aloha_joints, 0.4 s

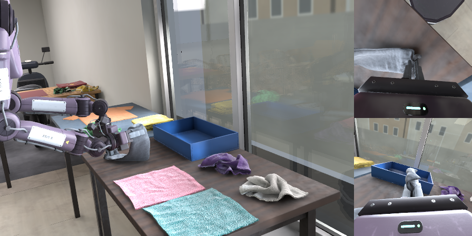R joints -10 -7 -21 71 9 27 156, 535 -20 139, 98 19 0, 18 -93 31, 6. L joints -2 -1 -6 83 -14 -78 53, 441 147 29, 5 -7 -100, -55 83 -9, 6. Torso joints 908. Base. Camera 49 -1334 544, 43 87 -25, 88 -46 -8
[-0.029, -0.014, -0.111, 1.457, -0.236, -1.363, 0.924, 0.05, -0.173, -0.120, -0.359, 1.245, 0.159, 0.474, 2.720, 0.05, 0.908, 0.000, 0.000, 0.000]

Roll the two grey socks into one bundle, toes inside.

[0.007, -0.018, -0.116, 1.478, -0.264, -1.441, 0.894, 0.05, -0.145, -0.061, -0.465, 1.238, 0.285, 0.457, 2.376, 0.00, 0.908, 0.000, 0.000, 0.000]
